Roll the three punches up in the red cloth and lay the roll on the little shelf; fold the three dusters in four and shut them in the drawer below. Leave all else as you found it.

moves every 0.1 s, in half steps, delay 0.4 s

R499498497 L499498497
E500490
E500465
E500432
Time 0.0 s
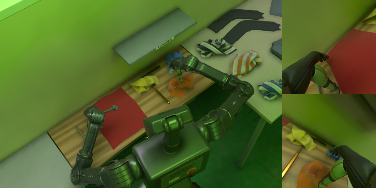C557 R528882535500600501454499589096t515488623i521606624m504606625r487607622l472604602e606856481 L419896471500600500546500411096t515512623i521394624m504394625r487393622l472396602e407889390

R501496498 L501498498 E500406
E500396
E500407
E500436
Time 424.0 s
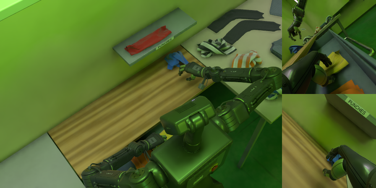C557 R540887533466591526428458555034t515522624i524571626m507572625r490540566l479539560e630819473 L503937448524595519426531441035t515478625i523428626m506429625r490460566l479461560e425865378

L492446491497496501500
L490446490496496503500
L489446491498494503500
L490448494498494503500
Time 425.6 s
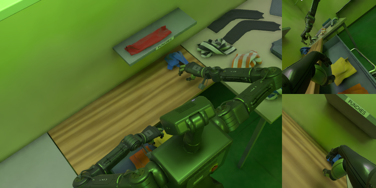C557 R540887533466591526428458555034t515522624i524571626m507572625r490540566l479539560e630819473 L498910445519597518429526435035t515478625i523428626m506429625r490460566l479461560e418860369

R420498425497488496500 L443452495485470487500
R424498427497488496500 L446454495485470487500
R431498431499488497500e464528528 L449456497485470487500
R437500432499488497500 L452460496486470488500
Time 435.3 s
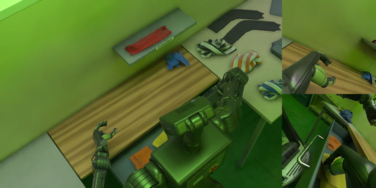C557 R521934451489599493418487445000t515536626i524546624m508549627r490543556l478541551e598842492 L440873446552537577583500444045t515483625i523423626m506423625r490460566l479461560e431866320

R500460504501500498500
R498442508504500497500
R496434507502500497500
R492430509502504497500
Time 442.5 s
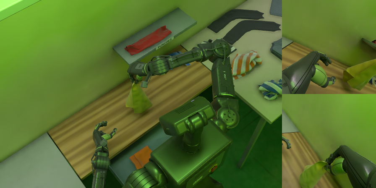C557 R473828485486599509415483550000t514536625i524546624m508549627r490543556l478541551e571798499 L440873446552537577583500444045t515483625i523423626m506423625r490460566l479461560e431866320

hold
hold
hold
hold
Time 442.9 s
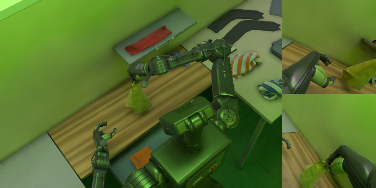C557 R473828485486599509415483550000t514536625i524546624m508549627r490543556l478541551e571798499 L440873446552537577583500444045t515483625i523423626m506423625r490460566l479461560e431866320

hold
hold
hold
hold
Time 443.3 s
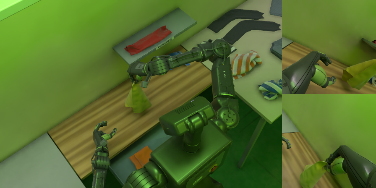C557 R473828485486599509415483550000t514536625i524546624m508549627r490543556l478541551e571798499 L440873446552537577583500444045t515483625i523423626m506423625r490460566l479461560e431866320

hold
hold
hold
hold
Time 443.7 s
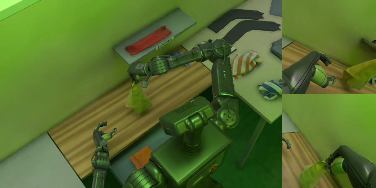C557 R473828485486599509415483550000t514536625i524546624m508549627r490543556l478541551e571798499 L440873446552537577583500444045t515483625i523423626m506423625r490460566l479461560e431866320

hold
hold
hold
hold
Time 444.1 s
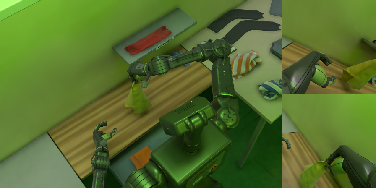C557 R473828485486599509415483550000t514536625i524546624m508549627r490543556l478541551e571798499 L440873446552537577583500444045t515483625i523423626m506423625r490460566l479461560e431866320

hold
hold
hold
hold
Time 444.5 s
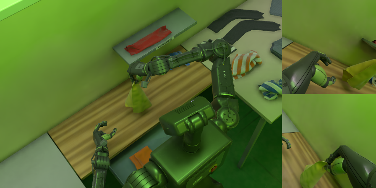C557 R473828485486599509415483550000t514536625i524546624m508549627r490543556l478541551e571798499 L440873446552537577583500444045t515483625i523423626m506423625r490460566l479461560e431866320

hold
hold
L507502513500508500500t501496500i500502500m500501500
L511508529501516498500t501490499i500505499m500504499r500500499l500500499
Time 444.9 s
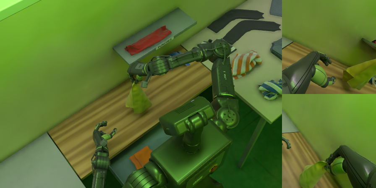C557 R473828485486599509415483550000t514536625i524546624m508549627r490543556l478541551e571798499 L440873446552537577583500444045t515483625i523423626m506423625r490460566l479461560e431866320

L515514543504524497500t500496500i500502500m500502500r499500500l501500500
L520516550504530497500t500490498i500505499m500505499r500500498l500500499
L521514548504530497500t500499500i500501500m500501500r500500501l500500501
L522514542502528497500t500503500m500501500r500500501
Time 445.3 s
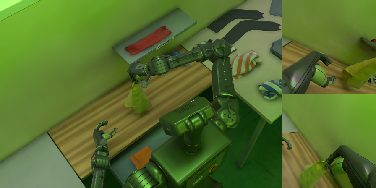C557 R473828485486599509415483550000t514536625i524546624m508549627r490543556l478541551e571798499 L441874449557537574579500439039t515479624i523425625m506425625r490460566l479461559e428865323

L525512537501524498500
L519508527503518499500
L514506520503514499500
L509506517500512500500
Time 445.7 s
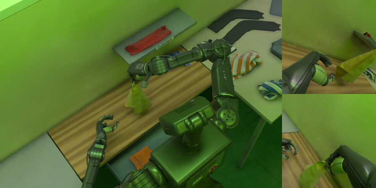C557 R473829485486599509415483550000t514536625i524546624m508549627r490543556l478541551e571798499 L446878459572533561564499423032t515475624i523428625m506428625r490460566l479461560e416855337

L514510520500514500500
L526514526501520498500
L537518532501526498500
L542520535502526497500
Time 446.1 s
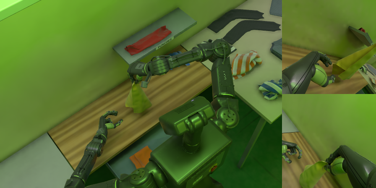C557 R473828485486599509415483550000t514536625i524546624m508549627r490543556l478541551e571798499 L449880464579531553555500417035t515478624i523428625m506428625r490460566l479461560e407839350

L545520534501524494500
L546516533500518496500
L544510527501514498500
L544508516
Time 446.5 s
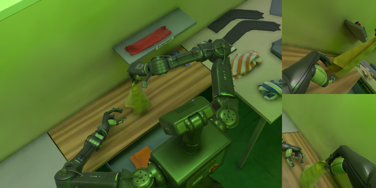C557 R473828485486599509415483550000t514536625i524546624m508549627r490543556l478541551e571798499 L456883470588529539540501409035t515478624i523428625m506428625r490460566l479461560e407831369

L543504506
L535500499
L524498498
L513498498
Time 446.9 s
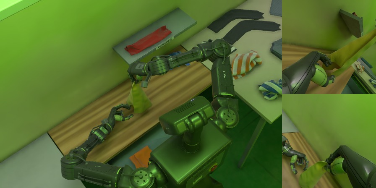C557 R474828485486599509415483550000t514536625i524546624m508549627r490543556l478541551e571798499 L465886476592526529530500405035t515478624i523428625m506428625r490460566l479461560e410832380

hold
hold
hold
hold
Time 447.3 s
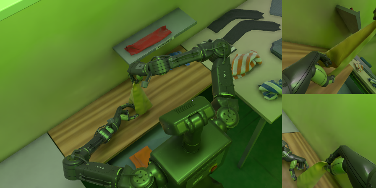C557 R474828485486599509415483550000t514536625i524546624m508549627r490543556l478541551e571798499 L470887476592526529530500405035t515478624i523428625m506428625r490460566l479461560e411836380

hold
hold
hold
hold
hold
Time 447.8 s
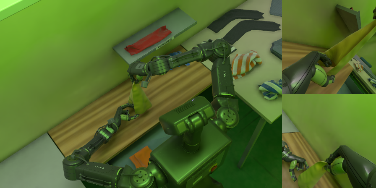C557 R474828485486599509415483550000t514536625i524546624m508549627r490543556l478541551e571798499 L470887476592526530531500405035t515478624i523428625m506428625r490460566l479461560e411836380

hold
hold
L503498499t500497500i500503500m500503500
L506498501t500496500i500504500m500504500
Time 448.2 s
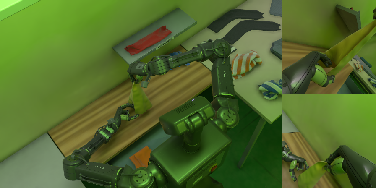C557 R474828485486599509415483550000t514536625i524546624m508549627r490543556l478541551e571798499 L470887476592526530531500405035t515478624i523428625m506428625r490460566l479461560e411836380

L506498501i500504500m500504500
L504498500t500497500i500504500m500504500
Lt500497500i500504500m500504500
L503498499t500497500i500504500m500504500
Lt500497500i500504500m500504500
Lt500497500i500504500m500504500
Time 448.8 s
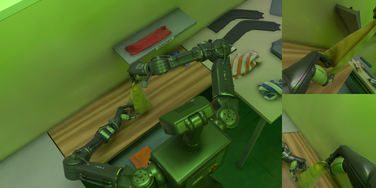C557 R474828485486599509415483550000t514536625i524546624m508549627r490543556l478541551e571798499 L471887476592526530531500405028t515475624i523432625m506432625r490460566l479461560e411836380

Lt500497500i500505500m500504500
Lt500502500i500505500m500504500
Li500505500m500504500
Li500505500m500505500
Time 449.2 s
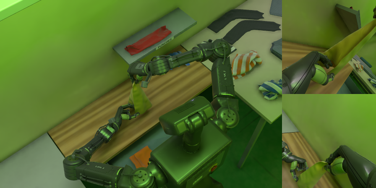C557 R474828485486599509415483550000t514536625i524546624m508549627r490543556l478541551e571798499 L471887476592526530531500405019t515471624i524437625m506437625r490460566l479461560e411836380

Li500505500m500505500
Li500505500m500505500
Li500505500m500505500
Li500506499m500505500
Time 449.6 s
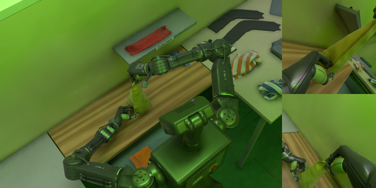C557 R474828485486599509415483550000t514536625i524546624m508549627r490543556l478541551e571798499 L471887476592526530531500405014t515472624i524443625m506442625r490460566l479461560e411836380

Lm500505500
Lt500496500i500502500m500501500l500500499
Lt500490498i499503499m499502498r500500498l500500498
Lt500494500i500501499m500502500r500500499l501500500
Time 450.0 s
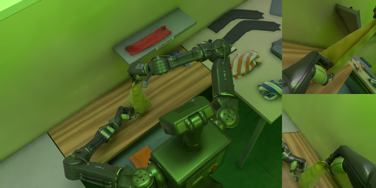C557 R474828485486599509415483550000t514536625i524546624m508549627r490543556l478541551e571798499 L471887476592526530531500405009t515473624i524449626m506448625r490460566l479461560e411836380

Lt500496501r500500501
L501496498t500496501r500500501l500500501
Lt500494500
Lt500491499
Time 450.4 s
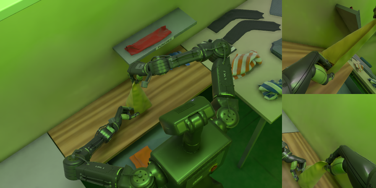C557 R474828485486599509415483550000t514536625i524546624m508549627r490543556l478541551e571798499 L471887476592526530531500405000t515467623i523454624m506452624r490460565l478461559e411836380

Lt501494498i500499500m499502499
Lt501488496i499502499m499505497r500500498l501500498
Lt502483495i498505498m499508496r500500497
Lt503481494i498505498m499508496r500500497l501500497
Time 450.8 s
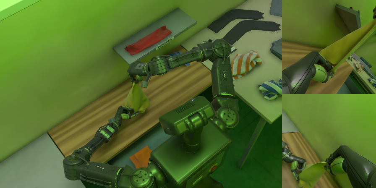C557 R474828485486599509415483550000t514536625i524546624m508549627r490543556l478541551e571798499 L471887476592526530531500405000t514467625i523455624m507452626r490460566l478461560e411836380

Lr500500497
Lr500500497l501500497
Lt503482494r500500497
Lr500500497l500500498
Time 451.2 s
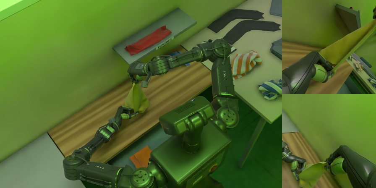C557 R474828485486599509415483550000t514536625i524546624m508549627r490543556l478541551e571798499 L471887476592526530531500405000t514465625i523454624m507453626r490460564l479461558e411836380

Lr500499497l500500498
Ll500500498
Lr500499498l500499498
hold
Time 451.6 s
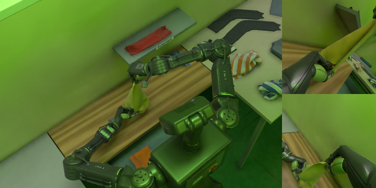C557 R474828485486599509415483550000t514536625i524546624m508549627r490543556l478541551e571798499 L471887476592526530531500405000t514465625i523454624m506453626r490460561l479461555e411836380

Lr500499498l500499499
Ll500499499
Lr499499499
Lr499498499l500499499
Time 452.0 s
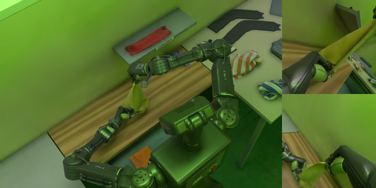C557 R474828485486599509415483550000t514536625i524546624m508549627r490543556l478541551e571798499 L471887476592526530531500405000t514465625i523454624m506453626r490459558l479460552e411836380

hold
hold
hold
hold
hold
